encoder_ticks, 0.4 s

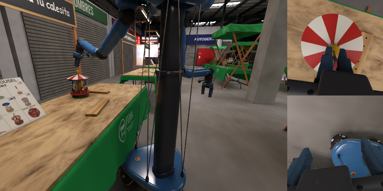R joints 96 -1 95 0 -94 4, 41 -563 816, 0 0 -100, -98 18 0, 94. L joints 29 45 70 -10 -98 28, 632 562 1081, 17 29 -94, 86 -50 0, 13. Torso joints 753. Base. Camera -838 506 1168, 87 -39 -28, -41 -91 1
3143,2033,3133,2047,980,2093,94,2374,2563,2846,1933,931,2367,13,753,0,0,2048

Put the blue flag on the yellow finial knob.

3144,2033,3133,2047,980,2093,94,2374,2563,2854,1934,923,2367,20,753,0,0,2048
